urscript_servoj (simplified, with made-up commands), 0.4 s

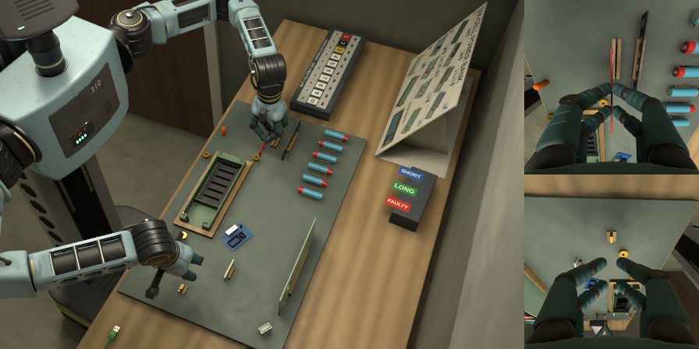R joints 105 53 -106 105 -68 72 39, 457 -157 104, -5 31 -95, -99 -14 1, 12, tips 19 -14 131, 19 14 131, -19 14 131, -19 -14 131. L joints 86 69 -84 114 -91 92 52, 432 284 86, 0 0 -100, 99 11 0, 0, tips 19 7 131, 19 -7 131, -19 -6 131, -19 7 131. Torso joints 635. Base. Camera 890 -573 1199, -29 52 -80, 87 49 0
right: servoj([1.8381, 0.9322, -1.8576, 1.8396, -1.1896, 1.2579, 0.6876])
right: rq_move(228)
right: set_thumb([0.019, -0.014, 0.131])
right: set_index([0.019, 0.014, 0.131])
right: set_middle([-0.019, 0.014, 0.131])
right: set_ring([-0.019, -0.014, 0.131])
left: servoj([1.4959, 1.1990, -1.4702, 1.9970, -1.5863, 1.6060, 0.9054])
left: rq_move(255)
left: set_thumb([0.019, 0.007, 0.131])
left: set_index([0.019, -0.007, 0.131])
left: set_middle([-0.019, -0.006, 0.131])
left: set_ring([-0.019, 0.007, 0.131])
set_torso([0.635])
set_base([0.000, 0.000, 0.0000])

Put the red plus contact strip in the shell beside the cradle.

right: servoj([1.8386, 0.9336, -1.8574, 1.8414, -1.1897, 1.2576, 0.6880])
left: servoj([1.5164, 0.8684, -1.5006, 2.0018, -1.5927, 1.6072, 1.2403])
left: set_thumb([0.019, -0.004, 0.126])
left: set_index([0.019, 0.008, 0.123])
left: set_middle([-0.019, 0.010, 0.123])
left: set_ring([-0.019, -0.008, 0.123])
